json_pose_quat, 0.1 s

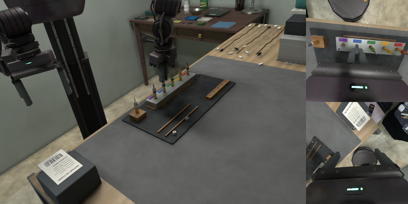R 460 -53 220, 16 7 -99, -16 -98 -10, 110. L 319 343 100, -10 -7 -99, -51 86 0, 11. Base. Camera 1133 91 539, -82 20 -54, 31 94 -13
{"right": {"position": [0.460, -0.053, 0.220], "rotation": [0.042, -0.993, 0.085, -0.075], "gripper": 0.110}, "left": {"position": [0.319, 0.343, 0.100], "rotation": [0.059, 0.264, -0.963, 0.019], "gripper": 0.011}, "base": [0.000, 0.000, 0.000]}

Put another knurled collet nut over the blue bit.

{"left": {"position": [0.320, 0.343, 0.096], "rotation": [0.080, 0.263, -0.961, 0.022], "gripper": 0.000}}
